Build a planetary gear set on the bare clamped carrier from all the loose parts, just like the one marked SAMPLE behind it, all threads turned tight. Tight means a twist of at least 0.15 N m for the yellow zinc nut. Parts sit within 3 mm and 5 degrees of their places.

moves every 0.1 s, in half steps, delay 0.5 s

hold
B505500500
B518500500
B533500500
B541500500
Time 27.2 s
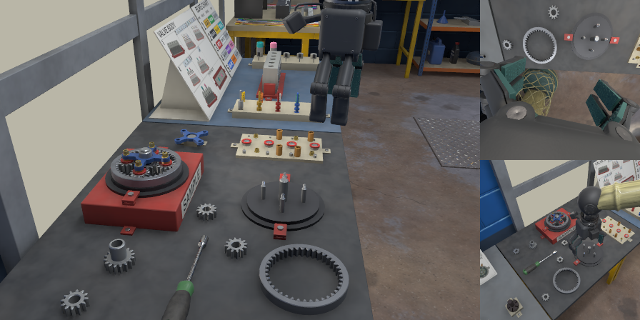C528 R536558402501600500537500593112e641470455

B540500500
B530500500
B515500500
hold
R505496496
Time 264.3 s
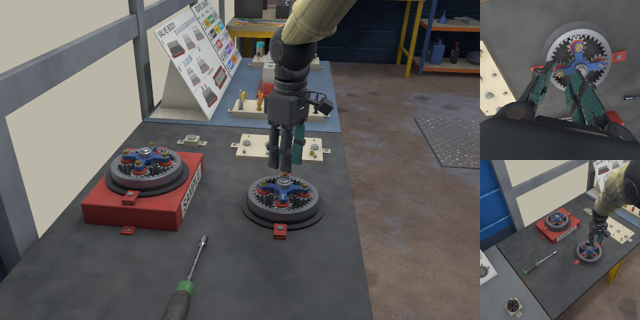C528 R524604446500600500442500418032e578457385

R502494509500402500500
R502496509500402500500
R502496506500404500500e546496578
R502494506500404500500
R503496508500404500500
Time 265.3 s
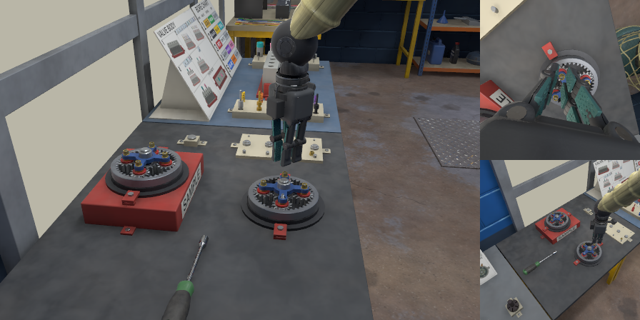C528 R525602449500600500564500424015e596453414

R500526500
R502514499
R502506499500500500485
hold
hold
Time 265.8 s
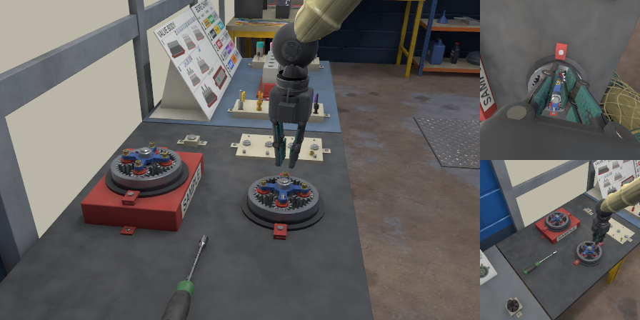C528 R525605451500600500596500470015e602456429

hold
hold
hold
R508498497500542500500
R512498493500586500500e473484434
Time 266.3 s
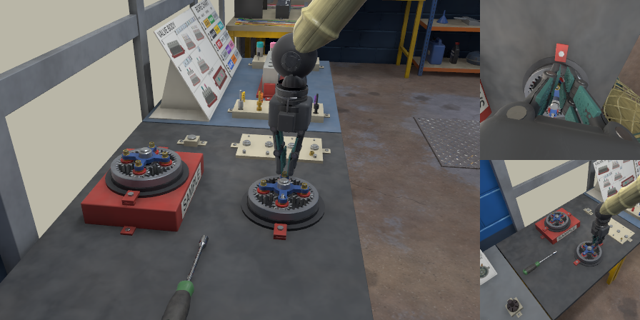C528 R525609451500600500596500471010e599457430

R513498487502604499500e465486420
R512498486500604497500e461490416
R509498485499602498500
R506498485499596498500
R503498490500560500500
R502498496500522500500
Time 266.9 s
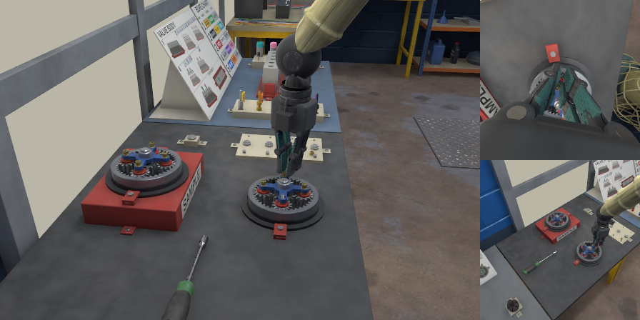C528 R527609450499600500577500436009e597456423

hold
hold
R500498500500500500510
R500498500500500500507
hold
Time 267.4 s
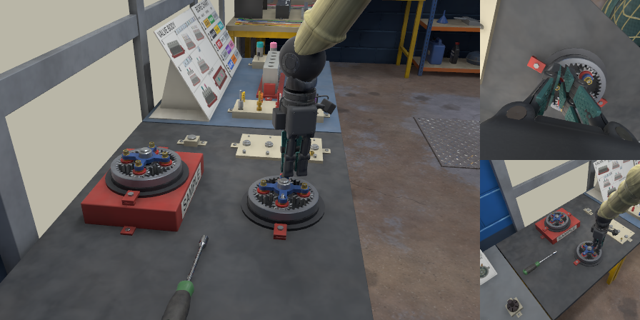C528 R529609447500600500513500401010e587455403

hold
R500490497
R500474497
R502470499500500500515
R502482499
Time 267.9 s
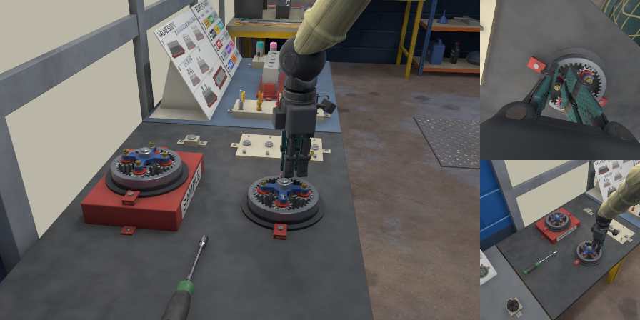C528 R529609447500600500512500401017e587454403

hold
hold
hold
hold
R489500499500512500482
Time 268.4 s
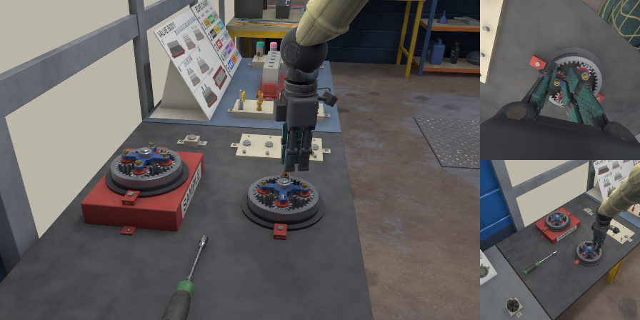C528 R529604447500600500512500401029e589453401

R478502497500522500500e479508486
R475506497500524500500
R480510498500518500500
R492518499500510500500
R497524500
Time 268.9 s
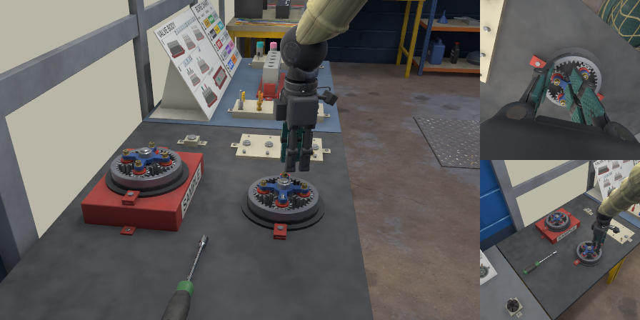C528 R529604447500600500511500401032e590452401

R500516500
R500506500500500500486
hold
hold
hold
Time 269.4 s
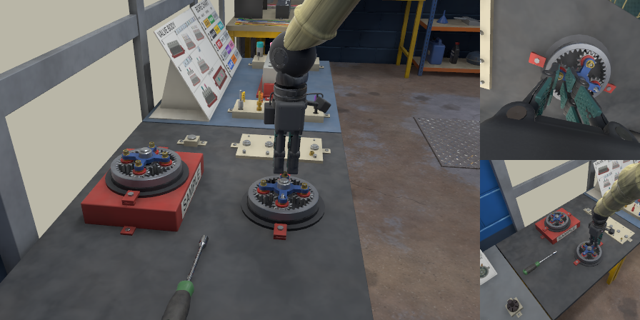C528 R524608446500600500495500400014e584455398

R502498499500506500500
R502498499500536500500
R500498497500568500500e474510451
R500498497500584500500
R500498497500582500500
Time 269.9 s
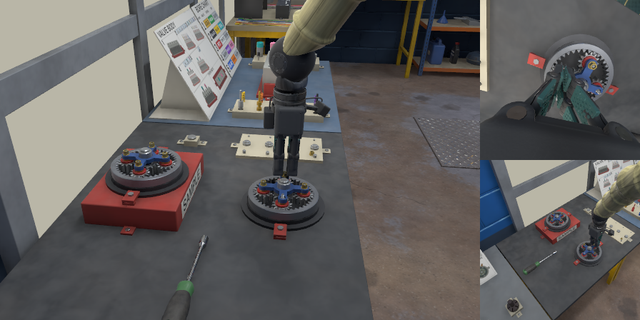C528 R524609446500600500495500400002e582456399

R499498498500554500500
hold
R499498498
hold
R499498498500502500510
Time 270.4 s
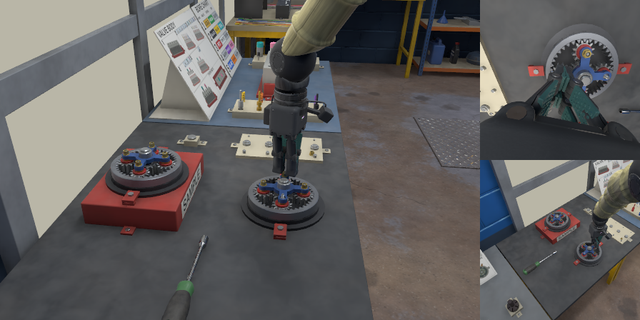C528 R524609447500600500449499414000e578458391

R499494498500500500508
R498490497500500500500
R496480495
R496468495500500500519
R498470497
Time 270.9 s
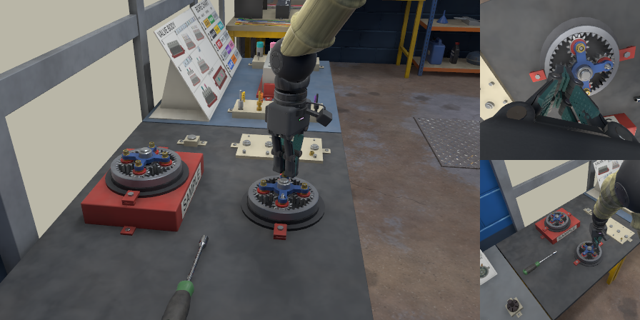C528 R524609447500600500436500423000e575460385

R502484499
hold
hold
hold
hold
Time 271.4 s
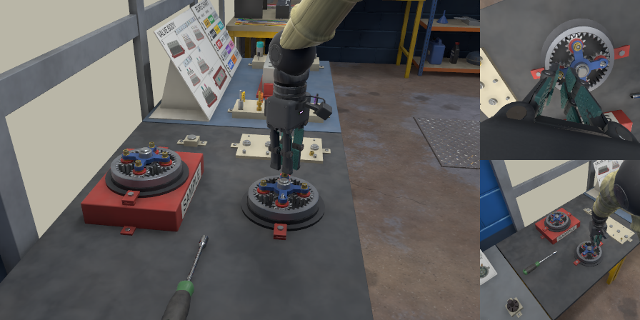C528 R524605446500600500436501423022e576459383

hold
R498500501500484500483e512492521
R497498500500462500500
R497498500500434500500
R498498497500412500500
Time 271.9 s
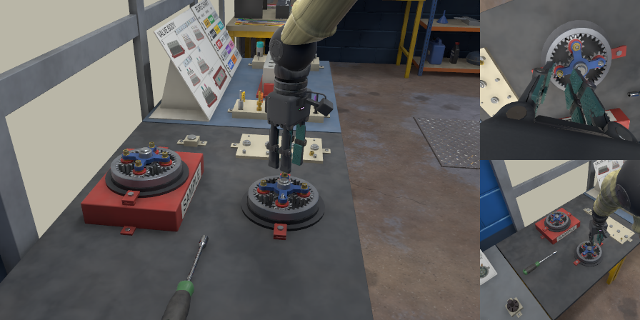C528 R524604446500600500436500423032e577458382

R496496498501400502500
R496496498500396500500e547486582
R496498498500394500500
R494498499500394500500
R496498498500396500500
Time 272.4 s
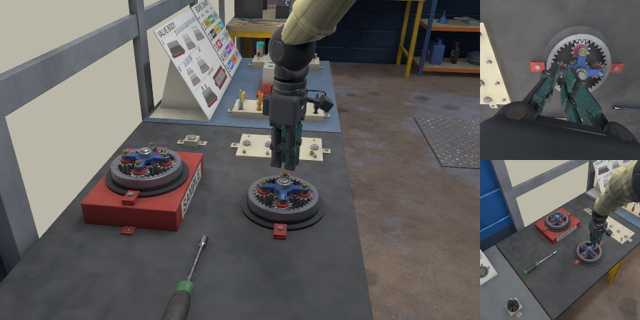C528 R523604446501600500468500405015e580456388

R495498497500396500500e543504583
R496498498500396500500
R497498500500396500500
R496498498500396500500e541518585
R495498497500394500500
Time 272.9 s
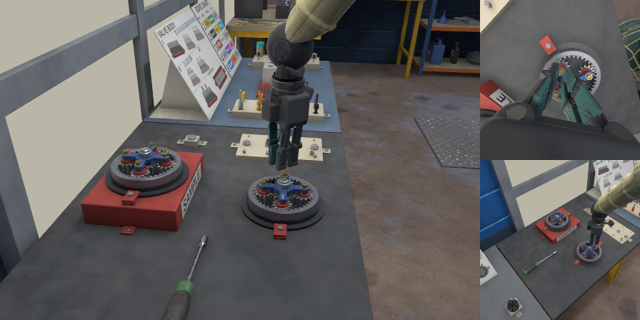C528 R522603446500600500560500420015e592453409

R496498498500394500500e540530586
R496498498500396500500
R496498498500396500500e536538581
R496498498501396502500
R496498498501396502500e531546578
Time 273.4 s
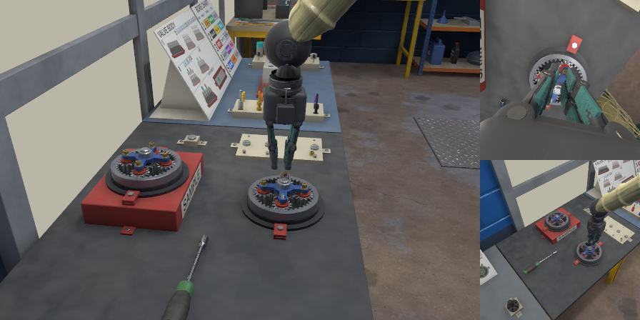C528 R521602446500600500600500506015e603456430

R496498498500396500500
R496498498500400500500e522550567
R496502498500412500500
R498516497501440502500e503536536
R498530497500468500500e492526522
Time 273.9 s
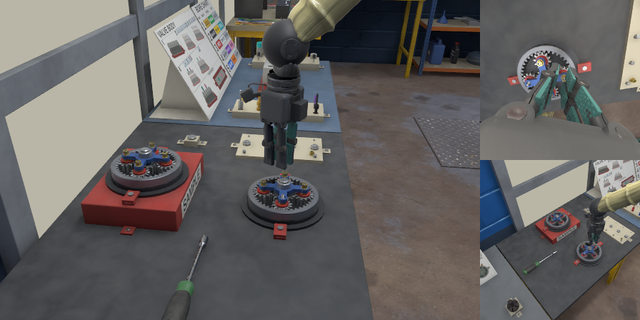C528 R520602446500600500551500586015e612465452

R499534498500486500500e485518510
R499528498e485510504
R502516499e491506502
R502504499500502500485e497502500
hold
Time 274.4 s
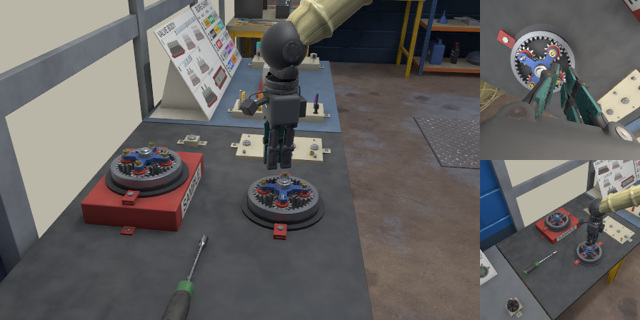C528 R519604445500600500479500598015e618477467

hold
hold
hold
hold
hold
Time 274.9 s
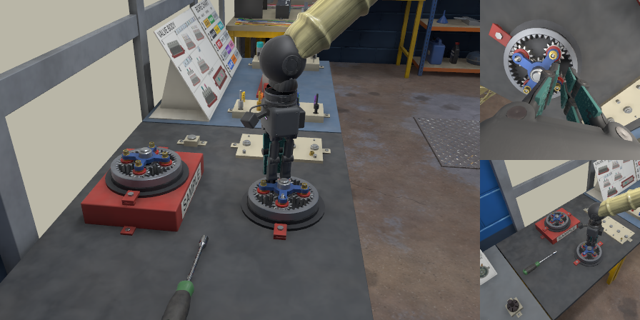C528 R519609445500600500475500597015e615480469

hold
R498500504500544500500
R500500513500590500500e482462455
R502500516500610500500e479456445
R507498515500612500500e476452437
R510498513500612500500e473452430
R511498511502610499500e470452424
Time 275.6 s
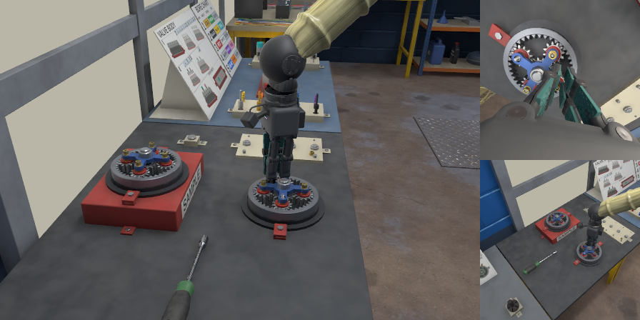C528 R519609445500600500476500597010e615480469

R513498507502608499500e470456420
R515498506502608499500e468458418
R515498503499610498500e466462415
R517498499499612498500e465466413
R518496496500610497500e463472412
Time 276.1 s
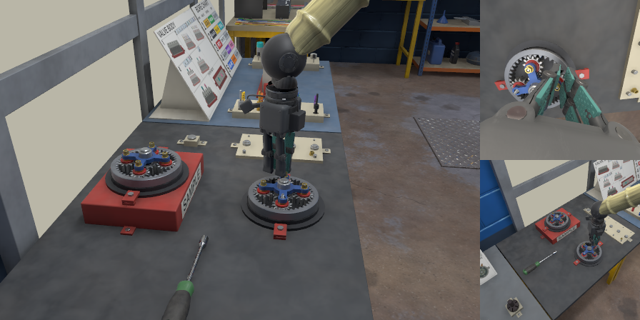C528 R520609450500600499564501577011e610469455

R515496493500610497500e462476413
R515496490499608498500e462482413
R513496487499610498500e462486413
R509496485499610498500e459492413
R506496485499602498500e461496419
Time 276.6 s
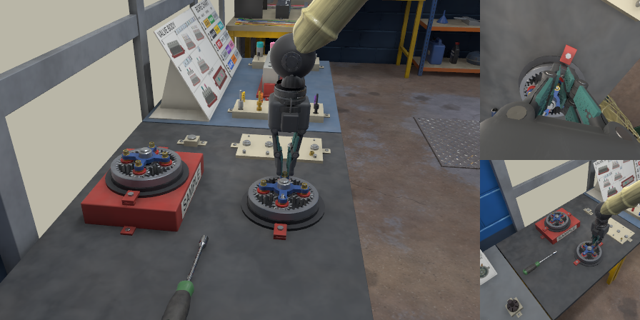C528 R525609451499600499599501486011e602459434

R503498490500564500500e477500449
hold
hold
R500498500500500500500
hold
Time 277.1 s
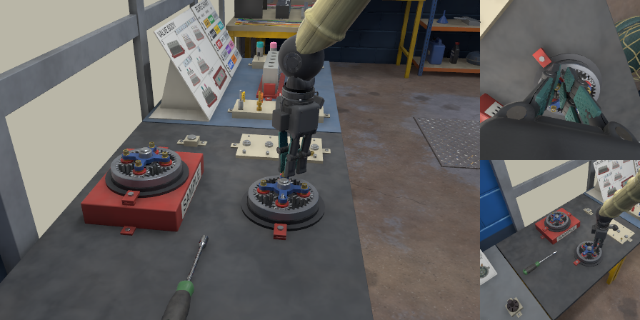C528 R528609448500600500540500408011e591454411

hold
R500498500500498500510
R500498500500498500507
hold
hold
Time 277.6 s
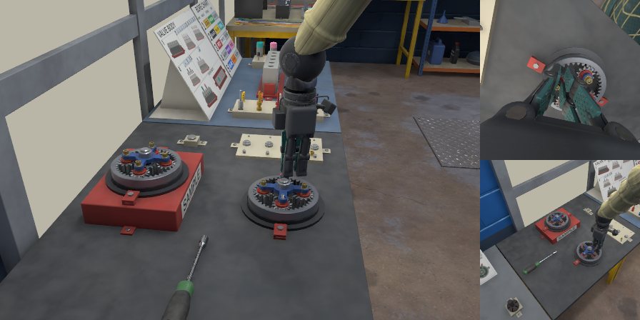C528 R528609447500600500512500401009e588454404

R502496499
R502482499
R502470499500500500515
R502476499
R500490500
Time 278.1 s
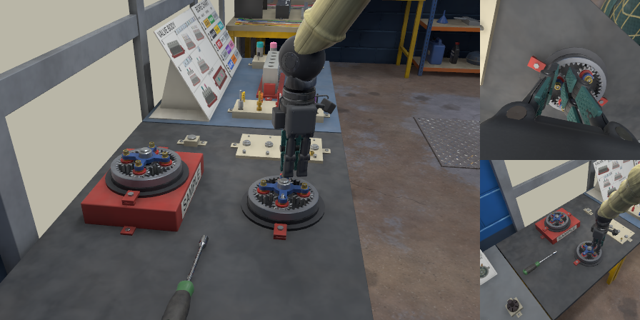C528 R528609447500600500512500401017e588454404

hold
hold
hold
hold
R493500498500510500482
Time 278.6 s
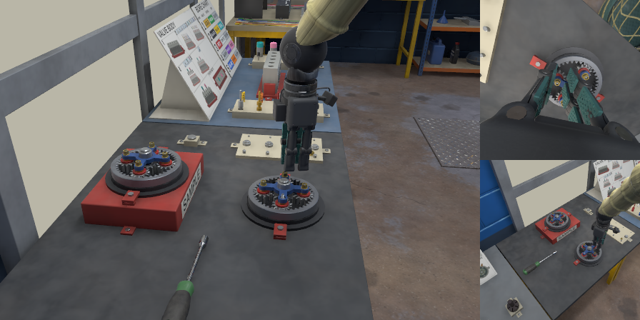C528 R529604447500600500512500401029e590452402

R488500497500522500500
R482500496500534500500
R478502497500542500500
R483508498500532500500
R492516499500516500500
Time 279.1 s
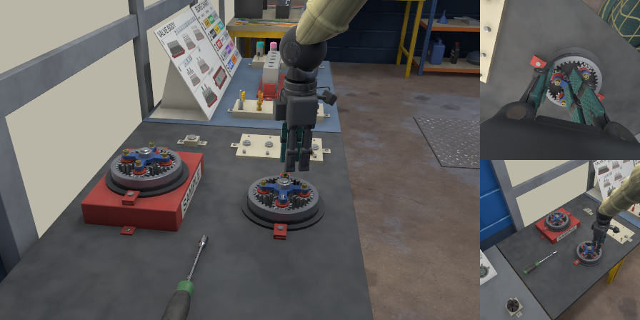C528 R529604447500600500512500401032e590452402

R497518500
R500518500e494506515
R502512499
R502506499500500500486
hold
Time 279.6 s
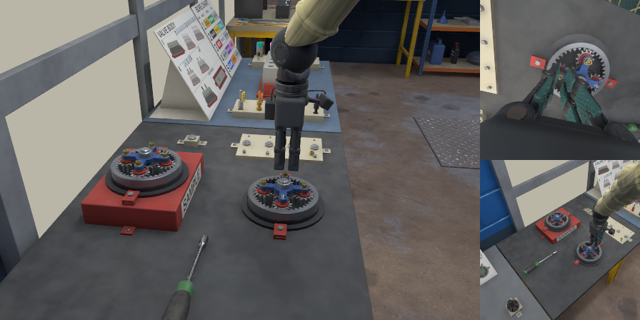C528 R524605446500600500484500401014e584455395

hold
hold
R500498500500506500500
R500498500500536500500
R500498500500568500500
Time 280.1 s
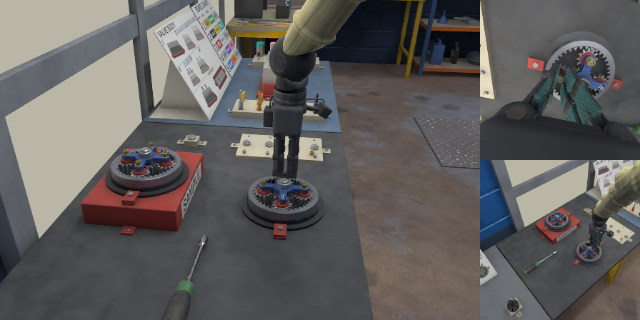C528 R524609446500600500482500402013e582457397

R500498500500584500500e465516436
R500498500500582500500
R500496500503552500500
R500496500503520500500
hold
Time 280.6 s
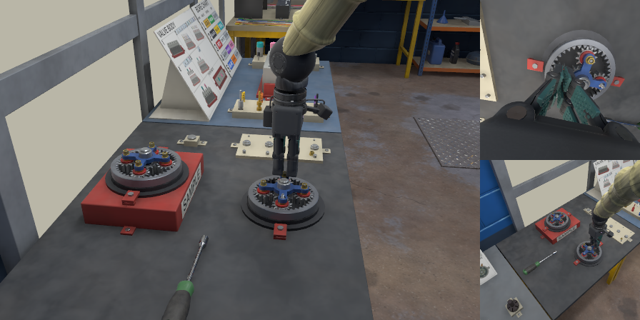C528 R524609446500600499472499404003e580457395

hold
R501494502500502500510
R501490502500502500508e496502482
R501478502e494502464
R500466500503502500526
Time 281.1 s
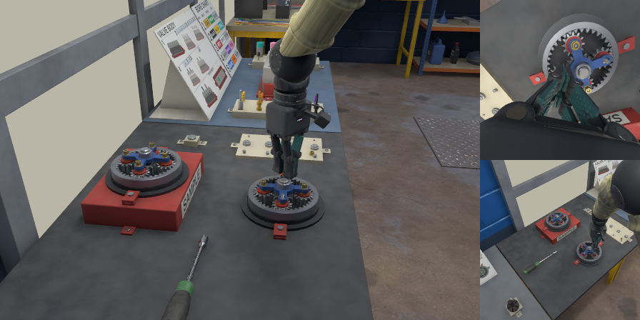C528 R524609446500600500428500431000e574461384

R500460500
R501456502501502502500
R502462499
hold
hold
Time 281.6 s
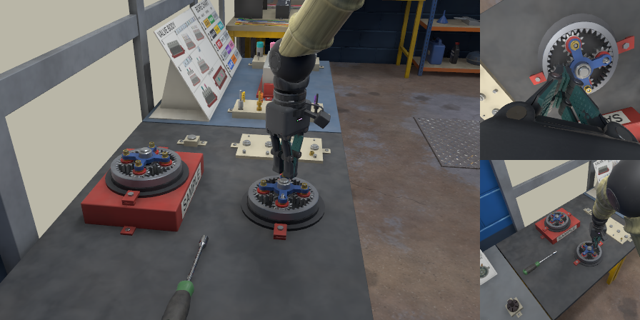C528 R524609446500600499427499431000e572462381

hold
hold
hold
hold
R502490503500496500500
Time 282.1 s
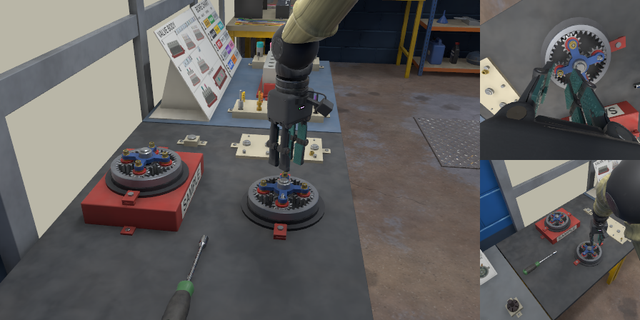C528 R524603446500600500427500432032e574460377

R506480508501486502503
R512488521504460505500
R519504534505436506500
R524512547505418509500e566470619
R527512550504408512500e583472643
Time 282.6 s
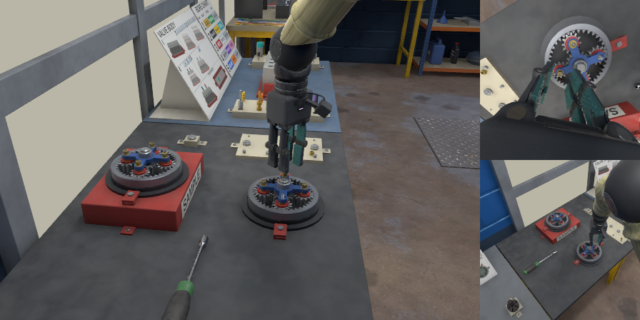C528 R524604446500600500427500432032e574460377

R528512549503406513500e590482653
R526512546502408512500e593496653
R525512544499410511500
R523512545496412511500
R525512544496414511500
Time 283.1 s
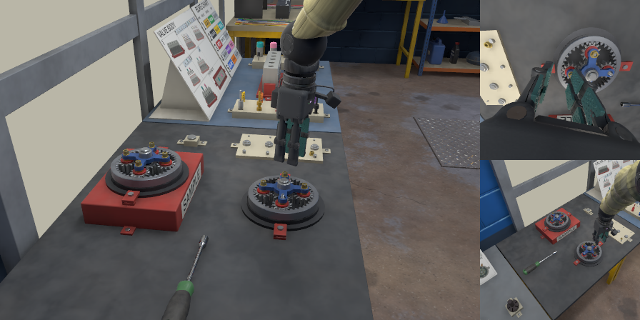C528 R527603453495600502463500407035e584454393

R525512544495414509500
R526512543493412508500e583562628
R527514547489406506500e579574626
R531514552488400504500e565584614
R529514553488402502500e544582595
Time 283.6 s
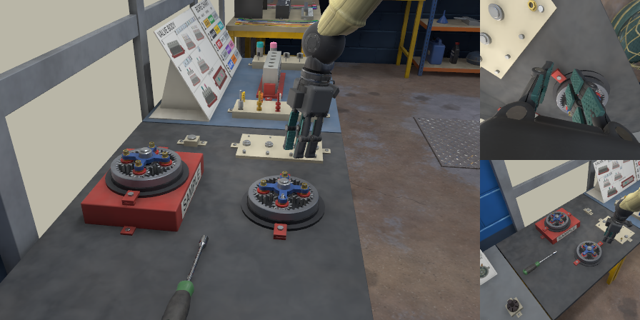C528 R534606466485599492546499411035e609455433

R527512547490408500500e524574575
R522508534492430499500
R515506522494454499500
R506502508499476498500
hold
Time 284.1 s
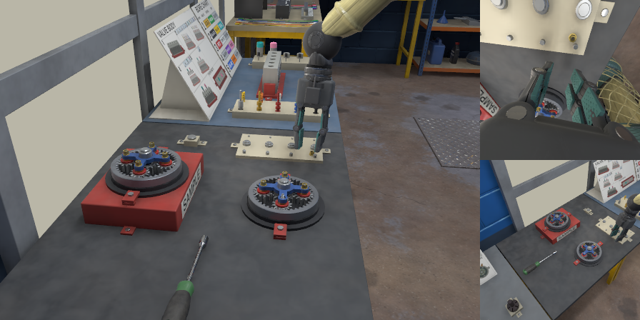C528 R542609479494596473597500477035e631472466

R499498498
hold
R500500500500502500485
R499510498
R499520496500500500500
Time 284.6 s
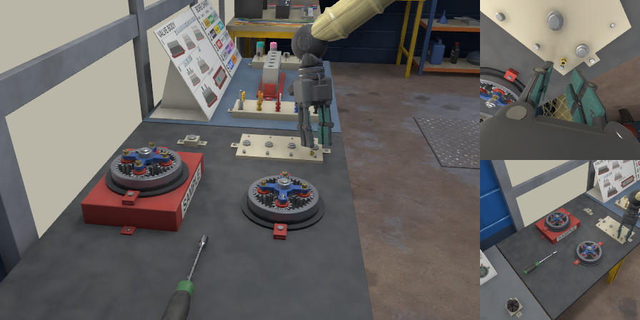C528 R547611488511594467595501533035e634484479

R500526497
R500526500
R500518500
hold
R500498497
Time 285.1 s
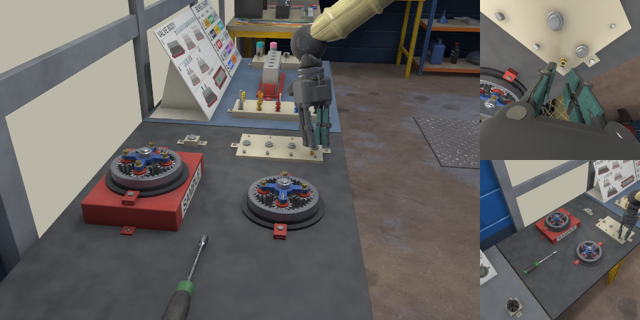C528 R547612488511594468595500532020e633485479

R500498497500500500480
hold
hold
hold
hold
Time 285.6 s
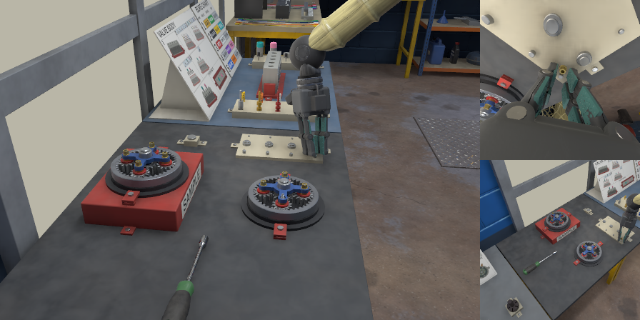C528 R547618488511594467595500533020e631487480

hold
R500482497e509496498
R498464494500496500500e515488493
R493450478500482500500e506480485
R485448456502466499500e491476479
R473458427502444499500
R463470405500424500500
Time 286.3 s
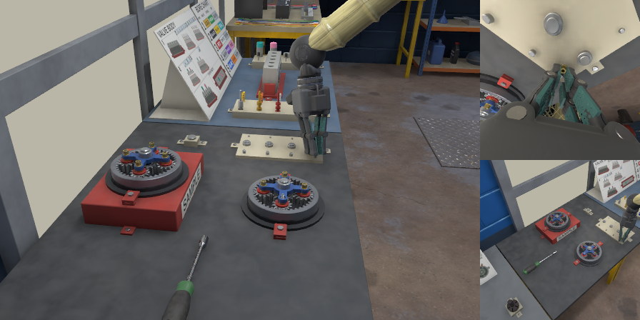C528 R547618488511594467595500533009e631487480

R457478388500412500500e431482465
R455480382500408500500e429484462
R455480382500406500500e428484457
R455480382500406500500e430484453
R456480387500410500500e435482450
